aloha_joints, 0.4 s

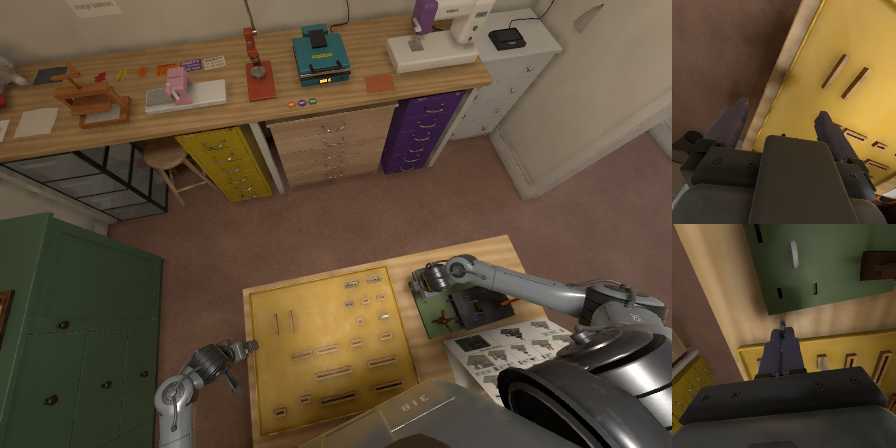R joints -12 53 -40 96 -37 -41 4, 202 -343 108, 0 0 -100, -99 14 0, 5. L joints -25 19 3 103 -58 -67 65, 241 300 158, 0 0 -100, 7 -100 0, 93. Torso joints 724. Base. Head -23 69. Camera 211 -22 1051, 33 -14 -93, -39 -92 0
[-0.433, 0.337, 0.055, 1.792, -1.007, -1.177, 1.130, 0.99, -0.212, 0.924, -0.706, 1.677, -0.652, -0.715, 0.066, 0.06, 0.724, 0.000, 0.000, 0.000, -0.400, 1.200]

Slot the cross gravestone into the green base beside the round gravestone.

[-0.433, 0.337, 0.053, 1.792, -1.006, -1.177, 1.130, 0.99, -0.210, 0.931, -0.726, 1.534, -0.572, -0.591, -0.052, 0.00, 0.724, 0.000, 0.000, 0.000, -0.399, 1.200]
